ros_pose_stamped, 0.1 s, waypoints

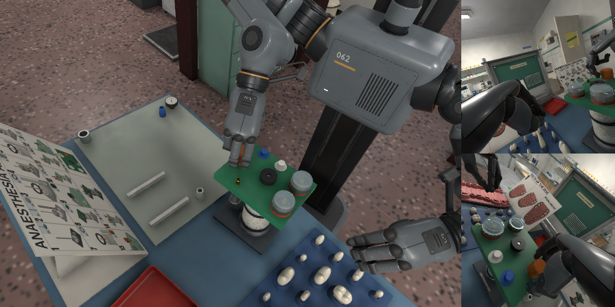R 496 -99 242, -1 -1 -100, 93 37 -2, 44, tips 17 16 124, 26 77 125, 6 76 124, -13 40 67. L 529 177 235, 23 -53 -82, -84 32 -44, 0, tips 15 -38 123, 24 -49 124, 6 -50 124, -13 -51 121. Base. Camera 849 101 723, -53 -35 -77, -62 78 7
right_pose: {position: {x: 0.4962, y: -0.0992, z: 0.2415}, orientation: {x: -0.562, y: -0.827, z: 0.008, w: 0.002}}
right_gripper: {position: 0.0439}
right_thumb: {thumb_x: 0.0172, thumb_y: 0.0164, thumb_z: 0.1237}
right_index: {index_x: 0.0263, index_y: 0.0771, index_z: 0.1250}
right_middle: {middle_x: 0.0056, middle_y: 0.0764, middle_z: 0.1242}
right_ring: {ring_x: -0.0131, ring_y: 0.0401, ring_z: 0.0667}
left_pose: {position: {x: 0.5291, y: 0.1773, z: 0.2355}, orientation: {x: 0.504, y: -0.810, z: 0.297, w: 0.045}}
left_gripper: {position: 0.0000}
left_thumb: {thumb_x: 0.0154, thumb_y: -0.0383, thumb_z: 0.1226}
left_index: {index_x: 0.0236, index_y: -0.0489, index_z: 0.1243}
left_middle: {middle_x: 0.0056, middle_y: -0.0501, middle_z: 0.1240}
left_ring: {ring_x: -0.0130, ring_y: -0.0515, ring_z: 0.1210}
base: {forward: 0.0000, left: 0.0000, turn_left: 0.000}

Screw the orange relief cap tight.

right_pose: {position: {x: 0.4979, y: -0.0990, z: 0.2421}, orientation: {x: -0.314, y: -0.949, z: 0.003, w: 0.002}}
right_gripper: {position: 0.0443}
right_thumb: {thumb_x: 0.0170, thumb_y: 0.0162, thumb_z: 0.1236}
right_index: {index_x: 0.0265, index_y: 0.0772, index_z: 0.1250}
right_middle: {middle_x: 0.0056, middle_y: 0.0765, middle_z: 0.1242}
right_ring: {ring_x: -0.0132, ring_y: 0.0400, ring_z: 0.0660}
left_pose: {position: {x: 0.5295, y: 0.1775, z: 0.2358}, orientation: {x: 0.505, y: -0.809, z: 0.297, w: 0.044}}
left_thumb: {thumb_x: 0.0158, thumb_y: -0.0412, thumb_z: 0.1224}
left_index: {index_x: 0.0236, index_y: -0.0508, index_z: 0.1243}
left_middle: {middle_x: 0.0056, middle_y: -0.0499, middle_z: 0.1233}
left_ring: {ring_x: -0.0135, ring_y: -0.0521, ring_z: 0.1211}
base: {forward: -0.0001, left: 0.0000, turn_left: -0.001}
